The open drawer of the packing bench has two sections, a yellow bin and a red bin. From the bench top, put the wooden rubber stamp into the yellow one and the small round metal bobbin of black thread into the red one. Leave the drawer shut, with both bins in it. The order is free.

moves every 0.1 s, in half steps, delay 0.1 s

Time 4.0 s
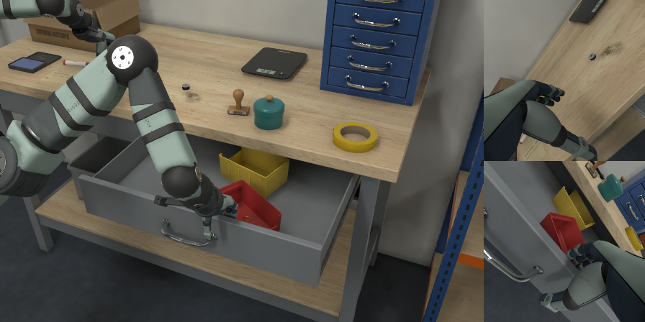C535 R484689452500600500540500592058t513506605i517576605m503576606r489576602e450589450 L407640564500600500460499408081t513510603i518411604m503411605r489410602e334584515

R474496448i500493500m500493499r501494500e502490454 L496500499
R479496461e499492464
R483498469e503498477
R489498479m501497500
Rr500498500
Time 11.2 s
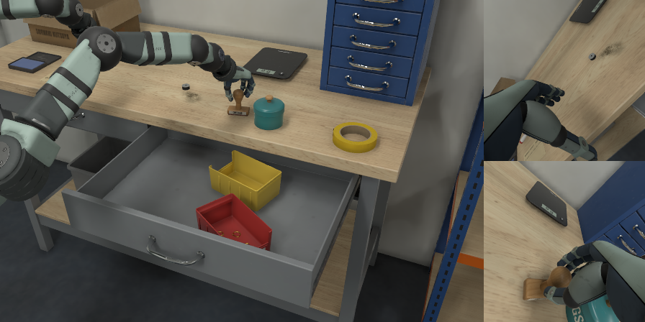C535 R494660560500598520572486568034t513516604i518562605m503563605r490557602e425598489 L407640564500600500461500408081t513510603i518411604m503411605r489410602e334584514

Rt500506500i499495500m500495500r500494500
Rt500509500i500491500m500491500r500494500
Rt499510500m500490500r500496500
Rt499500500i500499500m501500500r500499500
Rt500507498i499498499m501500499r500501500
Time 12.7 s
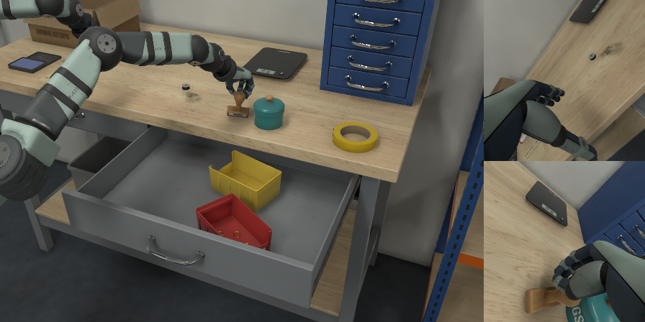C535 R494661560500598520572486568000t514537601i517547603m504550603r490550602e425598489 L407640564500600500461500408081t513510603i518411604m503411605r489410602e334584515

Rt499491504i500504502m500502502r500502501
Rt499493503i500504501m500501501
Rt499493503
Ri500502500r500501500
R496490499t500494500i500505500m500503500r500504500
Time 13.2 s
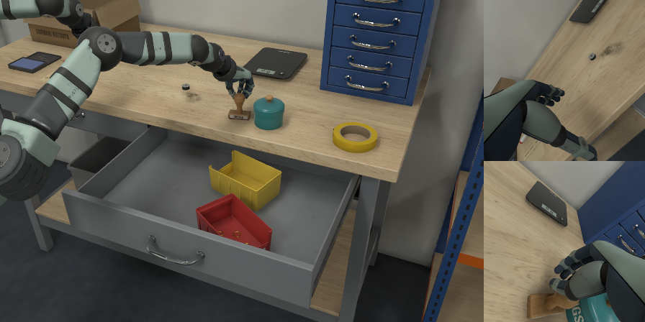C535 R494660560500598520572486568009t512529604i517550605m504551605r490551602e425598489 L407640564500600500461500408081t513510603i518411604m503411605r489410602e334584515

R493480500t500492500i500508501m500507500r500508500
R492466497t500490500i500510501m500510500r500508500
R493458492t500489500i500511500m500511500r500509500
R497458485500494497500t500488500i500511500m500511500r500510500
R499466479496486495500t500488500i500511500m500511500r500511500
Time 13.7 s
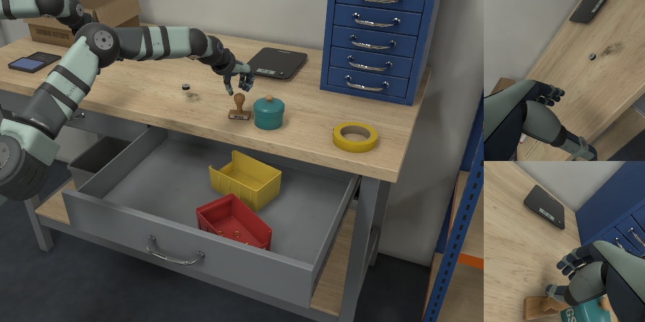C535 R493655560500598520572486568030t512518605i517561606m503561605r489560602e424596487 L407640564500600500461500408081t513510603i518411604m503411605r489410602e334584515

R501476476495480494500m500508500r500510500
R499486474495476494500
R500490477495476494500
R499492479495478494500
R498494483495482494500
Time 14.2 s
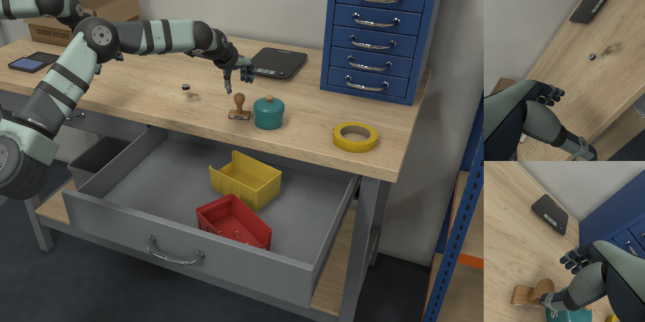C535 R494649554502599516558485580053t512507605i518572606m503572605r489573603e426592484 L407640564500600500461500408081t513510603i518411604m503411605r489410602e334584514

R497494488496488495500
R498496493500494497500
hold
R497498498
hold
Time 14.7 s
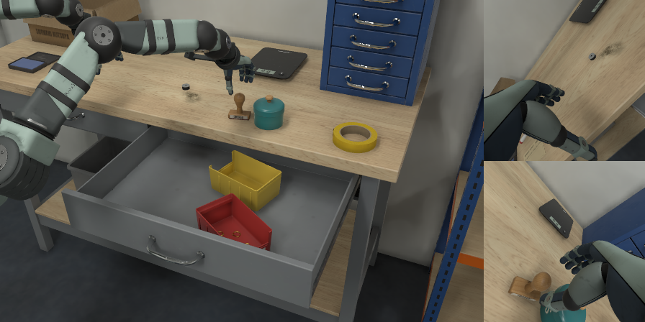C535 R494649552504599514549485586053t512506605i518572606m503572605r489573603e428591482 L407640564500600500461500408081t513510603i518411604m503411605r489410602e334584515

Rt500501500m500499500
R497508500t500504500i500497500m500496500r500496500
R498522503t500505500i500496500m500495500
R501534506i500496500m500495500r500495500
R501540506t500501500i500499500m500499500
R499536504t501506500i500497500m500498500
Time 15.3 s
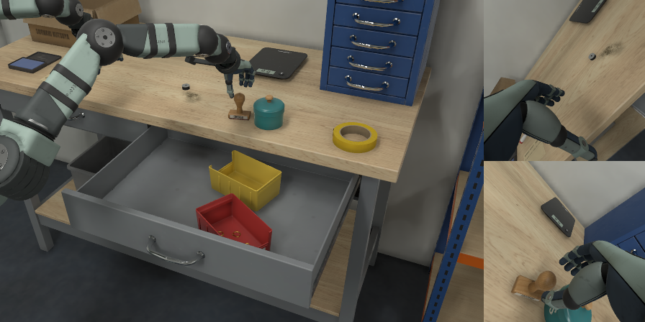C535 R494653553504599514550485586045t512511605i517569606m503568605r489569603e428593483 L407640564500600500461500408081t513510603i518411604m503411605r489410602e334584515

R498530503t500501500i500498500m500499500
R496518502t500505500i500497500m500498500
Rt500498500i500500499m499500500
Rm500501500
Rt500498500i500501500m500501500
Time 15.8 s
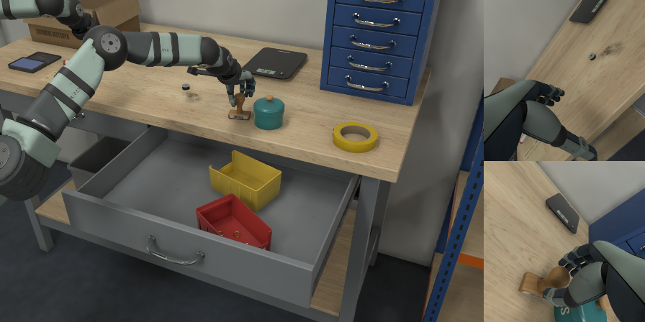C535 R495660554504599515550485586039t513514605i517566605m503566605r489568603e429597485 L407640564500600500461500408081t513510603i518411604m503411605r489410602e334584515

Rt500501500i500500501m500499500r500499500
R498498499t500505500i500496501m500495500r500495500
R500500500t500508500i500492500m500492500r500492500
Rt500510500i500490500m500490500r500490500
Rt500511500i500489500m500489500r500489500
Rt500501500i500496500m500495500r500494500
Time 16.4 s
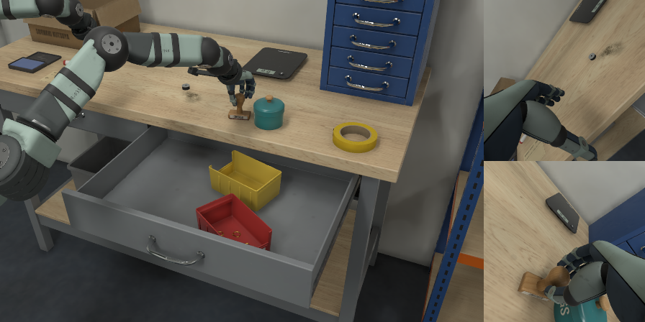C535 R495660554504599514550485586028t513519605i517560606m503559605r489560603e430597485 L407640564500600500461500408081t513510603i518411604m503411605r489410602e334584515

Rt500505498i500497499m500500499r500496499
R497498498t501513496i500494498m501499498
Rt502520494i500491497m501497498
Rt502517495
Rt502516495i499489497m500494498r500498500
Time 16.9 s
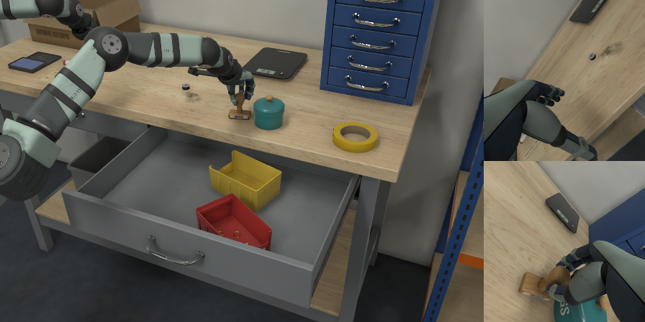C535 R495660554504599514550485586023t513522604i518558606m504558605r489553602e430597485 L407640564500600500461500408081t513510603i518411604m503411605r489410602e334584515

Rt501513497
R494484495t501509498i499492498m500495499
R492464491
R487454475500506500500
R479454451500514500500
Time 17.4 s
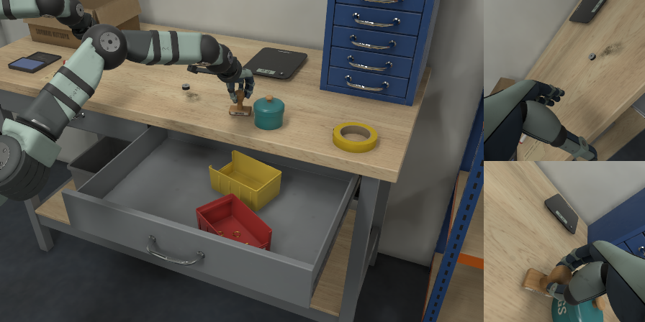C535 R495657553504599515550485586022t513523604i518557605m503557605r489551602e429595484 L407640564500600500461500408081t513510603i518411604m503411605r489410602e334584515

R474466428498522499500
R472480411498530499500t501511497e427456497
R475496403500534500500e429468501
R480506407500536500500t501513497i499491498
R490518417497536500500m500495498
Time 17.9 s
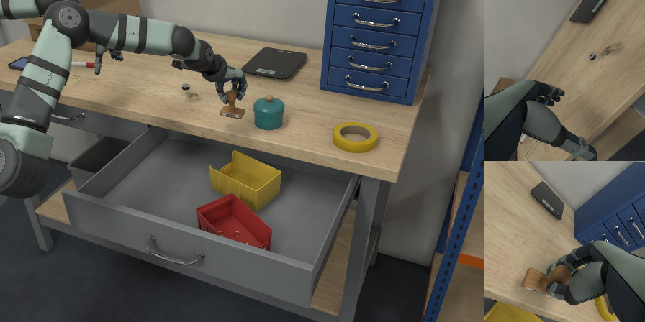C535 R489651535507599514567485573022t513523604i518557605m503557605r489551602e412583483 L407640564500600500461500408081t513510603i518411604m503411605r489410602e334584514

R500530427497534500500t501511497i500492498
R513546440500534500500m500496499
R523562450500536500500t500510497
R530572460500534500500
R534574468498532499500
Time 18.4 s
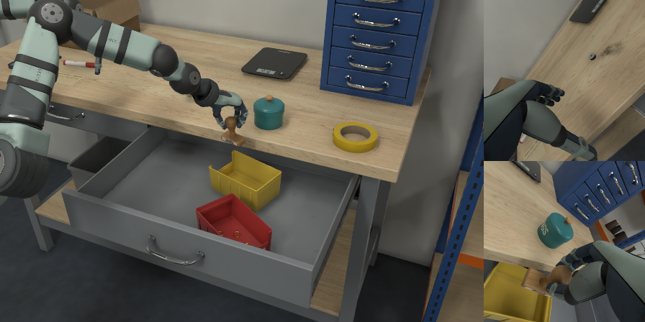C535 R492661517511599510586486548022t513523604i518557606m503557605r489551602e406584485 L407640564500600500461500408081t513510603i518411604m503411605r489410602e334584515

R529564475498526499500
R522546481500520500500t501511497
R511522488501512498500t501512497
R502508494t501511497i499493498
hold
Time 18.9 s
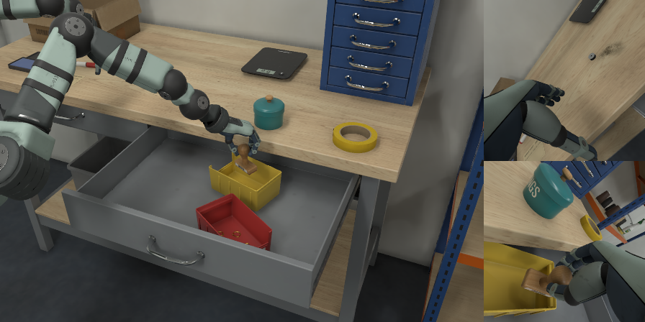C535 R499675511513599508595486529022t513522604i518557605m503557605r489551602e412592490 L407640564500600500461500408081t513510603i518411604m503411605r489410602e334584515

hold
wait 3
R497498500
hold
hold
R502516497500492500500
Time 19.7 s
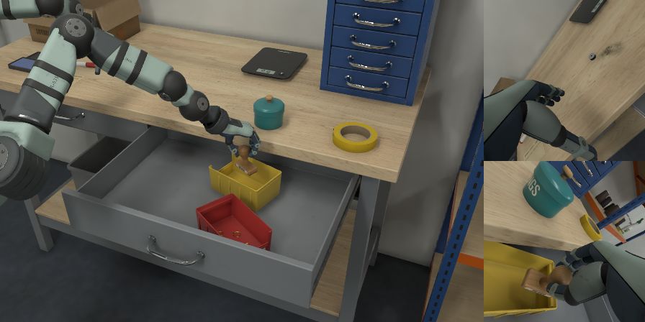C535 R499676511513599508595485529022t513522604i518557605m503557605r489551602e412592491 L407640564500600500461500408081t513510603i518411604m503411605r489410602e334584515

R506538495500484500500
R510560500500484500500
R511572508500490500500e535554517
R508572513e527560521
R506562515500498500500
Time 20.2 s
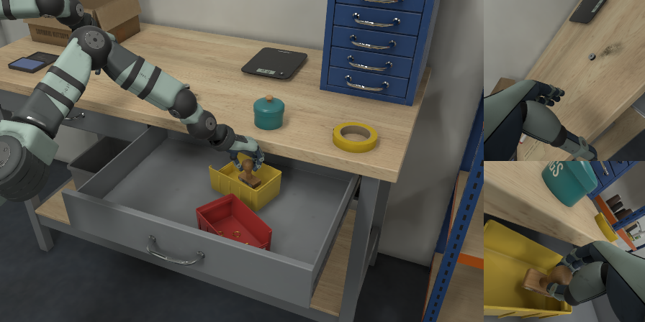C535 R502689512512599509591486538022t513523604i518557605m503557605r489551602e419599492 L407640564500600500460500408081t513510603i518411604m503411605r489410602e334584515

R503544512
R500530507
R499514502501500498500
hold
R498498499t501510498i499493498m501495498
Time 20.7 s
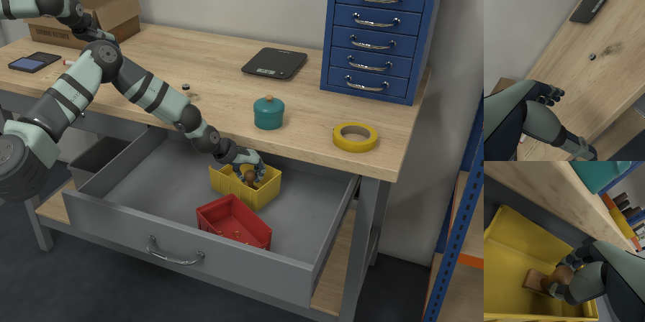C535 R503699515512599509591485539019t513524604i518555605m503556605r489551602e423608495 L407640564500600500461500408081t513510603i518411604m503411605r489410602e334584515

hold
Rt500505499i500496499 L497496498
R498500499t500502500i500499500m500499500 L490482493
R498502499t500500499i500501500m499501500 L482464487
R498502499t500499499i500502500r500501500 L476446482
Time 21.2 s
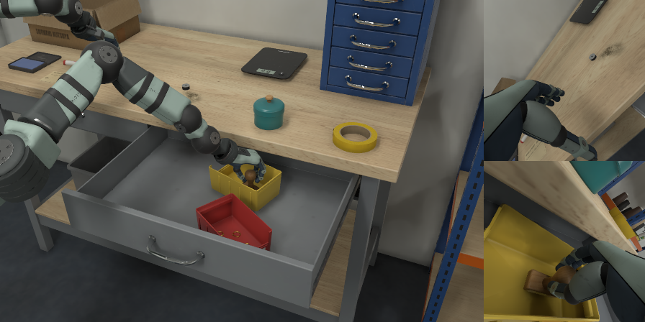C535 R503699515512599509591486539018t513525604i517554605m503556605r489551602e423608495 L406638563500600500460500408081t513510603i518411604m503411605r489410602e334583514

Ri500502500m500501500r500502500 L473440479
R500498500t500499500i500502500m500502500 L475446481
Rt500497500i500504500m500504500r500504500 L481460485
Rt500493501i500507500m500507500r500509500 L489476492
R500496500t500489501i500510501m500509500r500512500
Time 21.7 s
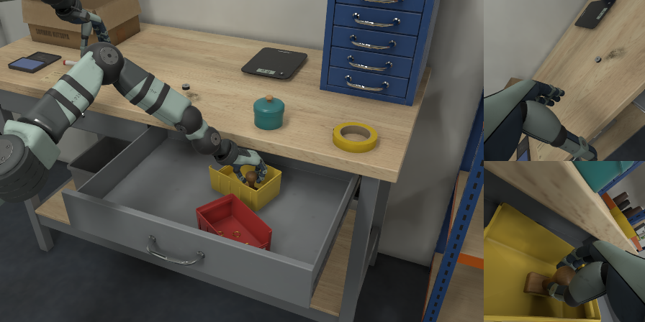C535 R503700515512599509591485539024t513522603i517558605m503560605r489554602e424609495 L401625559500600500461500408081t513510603i518411604m503411605r489410602e329577510

R498480499t500487501i500512501m501510500r500515500
R496460495t500486501i500512501m501511500r500515500
R491442488t500487500i500512500m500511500r500514500
R488430483500498500500t500487500i500512500m500511500r500512500 L494498498501500498500
R488414483499494502500t500489500i500510500m500510500r500509500
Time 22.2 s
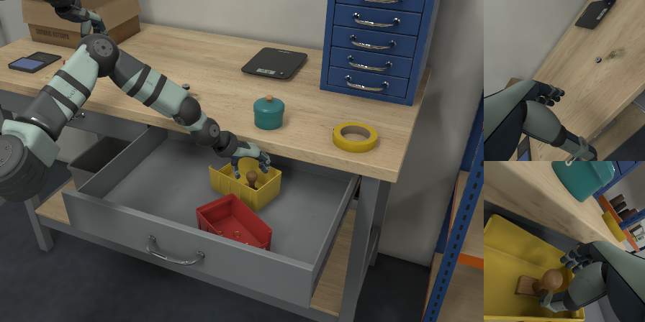C535 R503691513512599509591485539060t513503605i517576606m503576605r489576602e422604493 L401625559500600500461500408081t513510603i518411604m503411605r489410602e328576509

R484404491497488500500r500507500e475442476
R476402509496482502500e470446477 L498500499
R463410535496476502500e466454482
R452438564496474502500e464474495
R440466585498476503500e464496508
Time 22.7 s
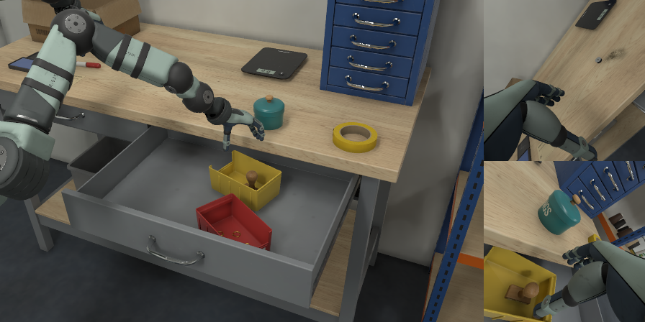C535 R496668516510599508584487552078t513494605i517584606m503584605r489585602e414589487 L401625559500600500461500408081t513510603i518411604m503411605r489410602e328576509

R437488596496478505500
R437492600496478502500
R437494596496478502500e484506508
R435494596498478503500e492506507
R436492597499478502500e502506504
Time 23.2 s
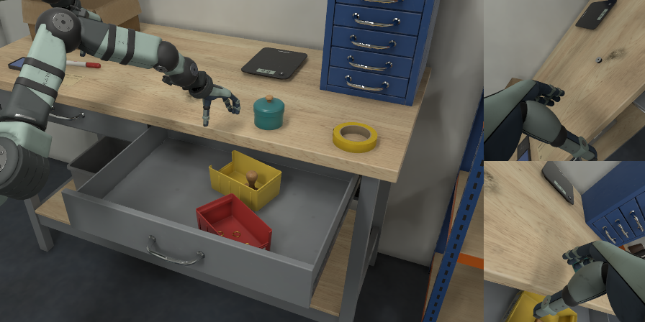C535 R480665541506600506572492569078t513494605i517584606m503584605r489585602e406589490 L401625559500600500461500408081t513510603i518411604m503411605r489410602e328576509

R435494599499478502500e503514510
R436494597499478502500
R436494597496478502500
R437494596496480502500
R437494596498480503500
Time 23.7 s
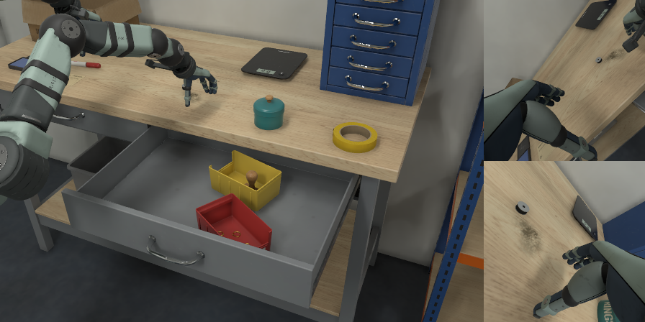C535 R464664567503600504557495582077t513494605i517584606m503584605r489585602e406593493 L401625559500600500461500408081t513510603i518411604m503411605r489410602e328576509

R439496594499480502500
R443496588499480502500
R454496570499484502500
R468494549499488502500
R482494524
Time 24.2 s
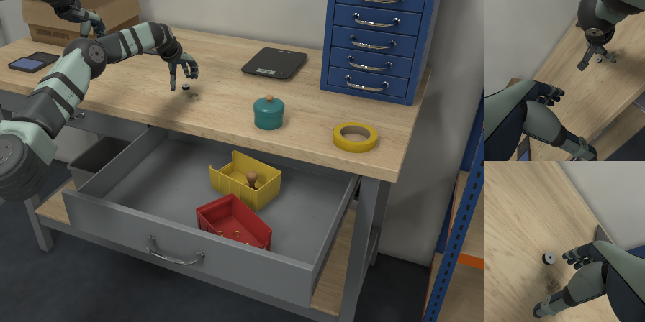C535 R450664590501600501543499590077t513494605i517584606m503584605r489585602e413608498 L401625559500600500461500408081t513510603i518411604m503411605r489410602e328576509

hold
hold
hold
hold
hold
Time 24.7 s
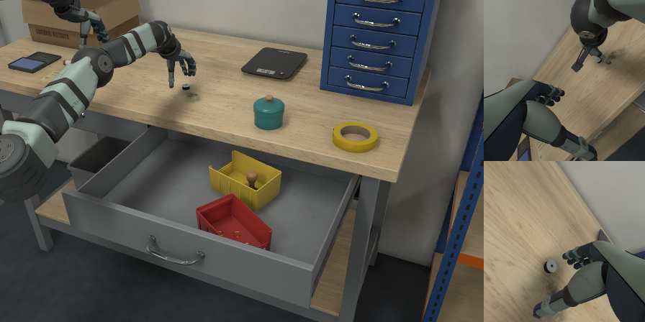C535 R449663592500600501542499591077t513494605i517584606m503584605r489585602e416614499 L401625559500600500461500408081t513510603i518411604m503411605r489410602e328576509

R496500495 L497500498
R495500494
hold
R496498495
L496498499
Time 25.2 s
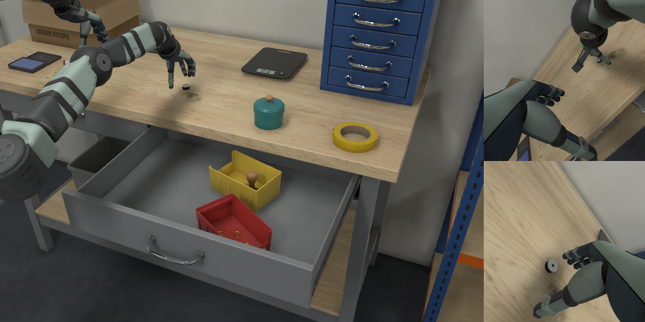C535 R449663591500600501542499591077t513494605i517584606m503584605r489585602e416613499 L401625559500600500461500408081t513510603i518411604m503411605r489410602e328576509

hold
R497502498
R498510503
R498520506
R498530509
R498530506
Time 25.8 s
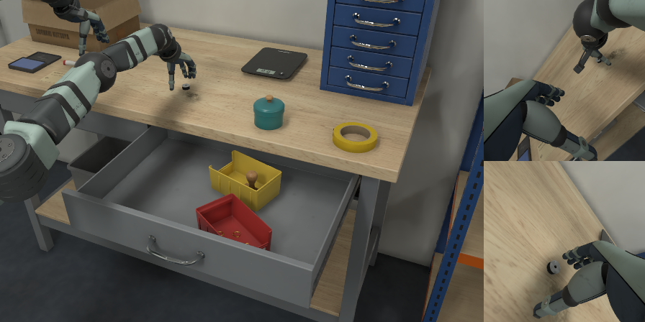C535 R449666593500600501542499591078t513494605i517584606m503584605r489585602e417617500 L400625559500600500461500408081t513510603i518411604m503411605r489410602e328576509

R497528500
R495522496
R495520494
R495512494
R496506495
